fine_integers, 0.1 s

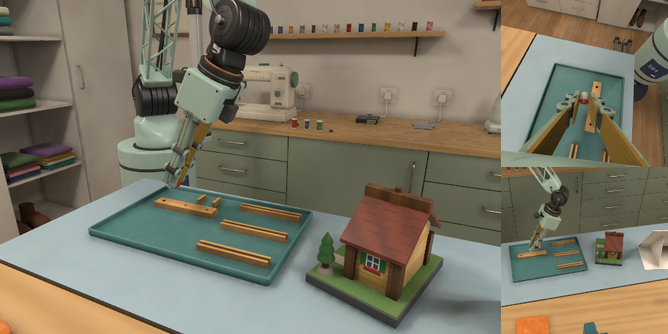R 589 -197 116, -38 -26 -89, -54 84 -1, 22. Base. Camera 1274 -512 382, -75 57 -32, 61 79 0
58919,-19738,11570,7447,-25719,2017,2223,0,0,0

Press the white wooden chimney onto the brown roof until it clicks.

64776,-17308,13670,7855,-27576,1244,1277,8,16,0
